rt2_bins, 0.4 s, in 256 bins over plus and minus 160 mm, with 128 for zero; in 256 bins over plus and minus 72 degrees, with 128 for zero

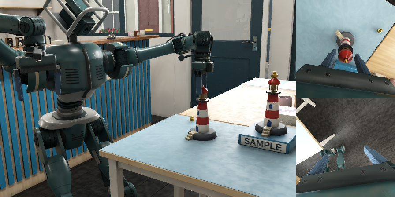R 411 -298 274, 0 0 -100, 0 -100 0, 110. L 497 340 204, 0 0 -100, -45 89 0, 58. Base. Camera 1436 -620 497, -78 57 -24, 59 80 -3

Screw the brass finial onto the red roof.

0 128 128 128 128 128 128 0 80 117 129 128 128 137 121 128 128 128
